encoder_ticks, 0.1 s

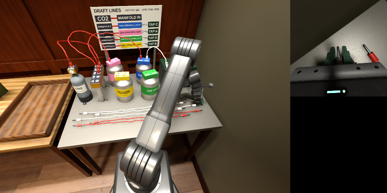R joints 30 63 73 -41 50 -66, 513 -447 17, -22 -45 -87, -90 44 0, 21. Torso joints 403. Base. Head -2 45. Camera -87 -5 697, 71 -3 -71, -4 -100 0
2390,2762,2876,1587,2614,1300,21,403,0,0,2048,2020,2560

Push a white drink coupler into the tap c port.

2386,2757,2878,1589,2618,1300,21,403,0,0,2048,2020,2560
